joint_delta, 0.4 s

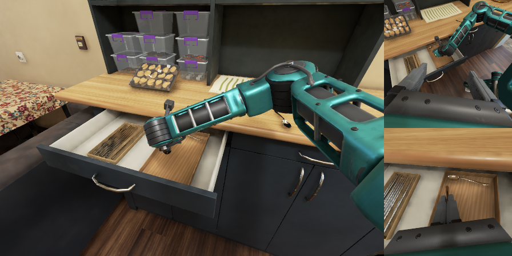R joints 91 30 -112 98 -142 78 108, 587 -182 871, 69 -31 -66, -42 -91 0, 5. L joints 86 49 -39 115 -69 82 -10, 383 96 1194, 22 -75 -63, -97 -17 -14, 94. Torso joints 151. Camera 119 -40 1243, 74 -37 -57, -45 -89 0

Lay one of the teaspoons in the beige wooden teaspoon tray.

R490499497490491490501495
